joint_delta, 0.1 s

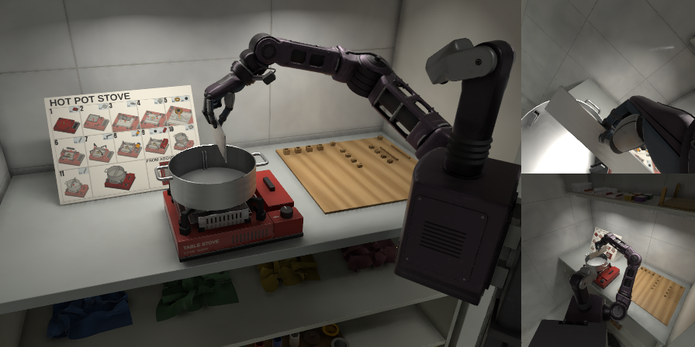R joints 118 24 -97 71 115 -58 -3, 585 7 274, 9 10 -99, 63 77 13, 0, tips 12 35 103, 19 44 105, 5 43 105, -8 36 47, -18 35 42. Torso joints 543. Base. Camera -21 736 643, 49 -74 -47, -83 -55 1

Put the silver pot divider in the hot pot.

R475478512501497518487500t505535476i496481489m498479485r500500500l500500500 B500500500
